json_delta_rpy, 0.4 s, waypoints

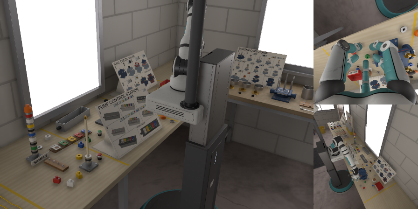R 209 -504 979, -1 0 -100, 96 28 -1, 41, tips 0 -28 146, 27 -9 147, 17 23 147, -17 23 147, -27 -9 147. Base. Camera -548 1348 1744, 45 -78 -43, -86 -51 4

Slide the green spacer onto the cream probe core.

{"arm": {"position": {"x": -6.3, "y": 4.7, "z": 3.7}, "rotation": {"roll": -0.3, "pitch": -0.3, "yaw": 0.0}, "thumb": {"thumb_x": 0.0, "thumb_y": 0.1, "thumb_z": 0.0}, "index": {"index_x": -0.1, "index_y": 0.0, "index_z": 0.0}, "middle": {"middle_x": 0.3, "middle_y": 0.2, "middle_z": 0.1}, "ring": {"ring_x": -0.2, "ring_y": 0.2, "ring_z": 0.1}, "little": {"little_x": 0.4, "little_y": 0.1, "little_z": 0.3}}, "base": {"forward": 23.6, "left": -12.2, "turn_left": 0.0}}
